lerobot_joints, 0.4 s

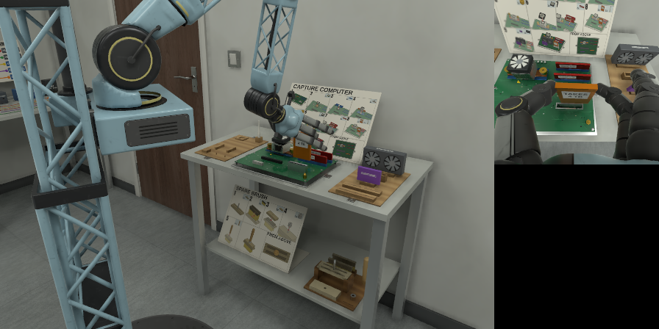R joints -1 49 11 139 -10 -60 77, 646 177 159, 74 35 -58, 44 -90 2, 63, tips 0 -45 175, 30 98 175, 0 41 178, -30 94 176. Torso joints 646. Base. Camera -48 -911 570, 37 85 -38, 91 -41 -2
{"j1.pos": -1.1, "j2.pos": 49.1, "j3.pos": 11.0, "j4.pos": 138.6, "j5.pos": -10.1, "j6.pos": -59.9, "j7.pos": 77.0, "grip.pos": 41, "thumb_x.pos": 0.0, "thumb_y.pos": -44.7, "thumb_z.pos": 175.4, "index_x.pos": 30.3, "index_y.pos": 98.0, "index_z.pos": 175.3, "middle_x.pos": 0.0, "middle_y.pos": 41.4, "middle_z.pos": 177.5, "ring_x.pos": -30.3, "ring_y.pos": 94.2, "ring_z.pos": 175.9, "t1.pos": 646.3, "forward.pos": 0.0, "left.pos": 0.0, "turn_left.pos": 0.0}

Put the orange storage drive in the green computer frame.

{"j1.pos": -2.0, "j2.pos": 50.9, "j3.pos": 11.3, "j4.pos": 139.1, "j5.pos": -9.1, "j6.pos": -62.3, "j7.pos": 76.4, "grip.pos": 32, "thumb_x.pos": 0.0, "thumb_y.pos": -13.4, "thumb_z.pos": 166.7, "index_x.pos": 30.3, "index_y.pos": 98.2, "index_z.pos": 175.2, "middle_x.pos": 0.0, "middle_y.pos": -4.8, "middle_z.pos": 161.0, "ring_x.pos": -30.3, "ring_y.pos": 94.3, "ring_z.pos": 175.9, "t1.pos": 646.4, "forward.pos": 0.0, "left.pos": 0.0, "turn_left.pos": 0.0}
